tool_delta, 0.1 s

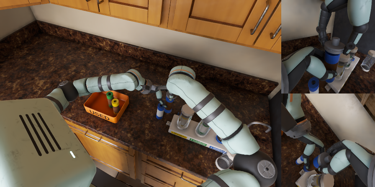R 133 527 440, -1 100 0, 24 0 97, 36, tips 13 14 105, 18 63 105, 3 63 106. L 132 594 441, 51 64 -58, -75 0 -66, 26, tips 12 -19 104, 19 -57 105, 4 -59 105. Base. Camera 777, 1 77 64, 100 -1 0

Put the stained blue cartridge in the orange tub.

R501500492500500500485t503532490i499478494m501488496 L500500501500500500485t503473490i498518494m500510496 B500500500
